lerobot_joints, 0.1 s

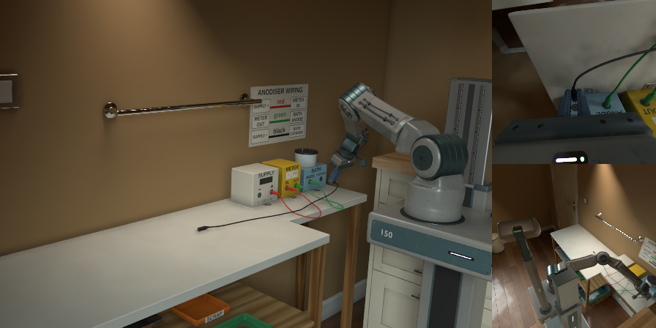R joints 108 71 -43 66 77 52 -80, -348 -604 808, 0 -43 -90, 100 1 0, 10. Torso joints 512. Base. Camera 1406 597 1341, -70 -68 -22, -70 72 3
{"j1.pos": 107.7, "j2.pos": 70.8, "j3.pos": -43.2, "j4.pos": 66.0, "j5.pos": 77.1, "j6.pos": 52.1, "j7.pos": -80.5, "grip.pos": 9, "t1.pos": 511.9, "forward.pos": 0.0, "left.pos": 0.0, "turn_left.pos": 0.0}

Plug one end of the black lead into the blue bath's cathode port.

{"j1.pos": 107.7, "j2.pos": 71.3, "j3.pos": -43.3, "j4.pos": 64.7, "j5.pos": 76.7, "j6.pos": 52.4, "j7.pos": -79.3, "grip.pos": 0, "t1.pos": 511.9, "forward.pos": 0.2, "left.pos": 0.0, "turn_left.pos": 0.0}
